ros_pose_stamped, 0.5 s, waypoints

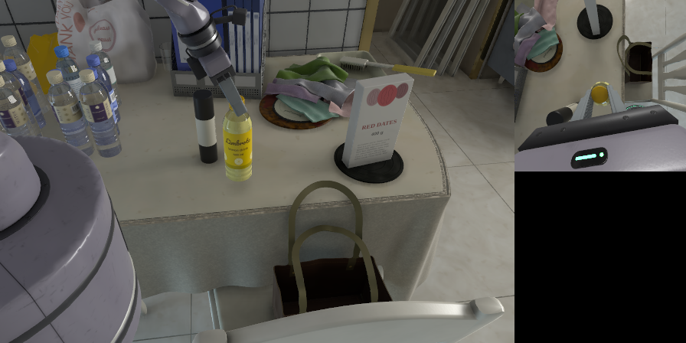R 508 -10 1011, 32 -19 -93, -52 -85 0, 32. Camera -29 -483 1450, 59 46 -66, 61 -79 0
pose: {position: {x: 0.5080, y: -0.0102, z: 1.0106}, orientation: {x: 0.945, y: -0.266, z: 0.184, w: 0.050}}
gripper: {position: 0.0316}

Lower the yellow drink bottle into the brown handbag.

pose: {position: {x: 0.5091, y: -0.1964, z: 1.0361}, orientation: {x: 0.879, y: -0.436, z: 0.172, w: 0.085}}
gripper: {position: 0.0220}
